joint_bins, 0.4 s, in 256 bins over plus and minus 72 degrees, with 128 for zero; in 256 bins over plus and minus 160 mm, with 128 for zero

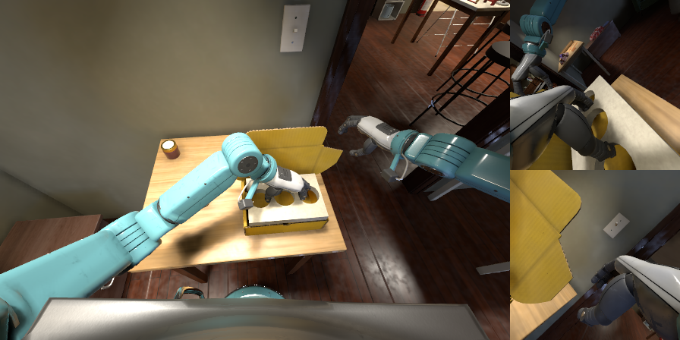R joints 51 71 -65 113 28 -21 46, 536 -267 955, 41 20 -89, 80 39 46, 53, tips 15 13 124, 21 81 125, 4 81 126. L joints 39 6 -51 102 44 -79 -23, 388 -78 882, 6 -1 -100, -10 99 -2, 72, tips 15 -3 125, 21 -90 125, 4 -91 125. Torso joints 325. Base. Camera 135 1 1370, 58 1 -81, 1 -100 0

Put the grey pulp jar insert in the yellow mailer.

128 128 128 128 128 128 128 143 128 128 128 128 128 128 128 128 128 126 128 128 120 128 135 122 152 128 128 128 128 128 128 128 128 128 128 128 128 128
